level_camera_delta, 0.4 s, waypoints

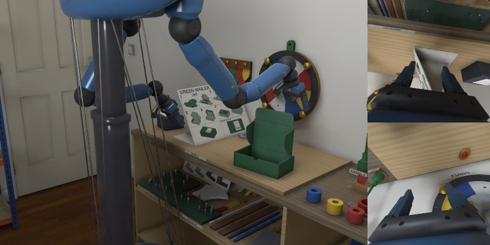R 527 437 1723, 36 90 25, -57 0 82, 82. L -33 542 1832, 46 83 32, -57 0 82, 66. Base. Camera 685, 0 29 96, 100 0 0

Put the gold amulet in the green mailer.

R500500499 L500500500 B505597522
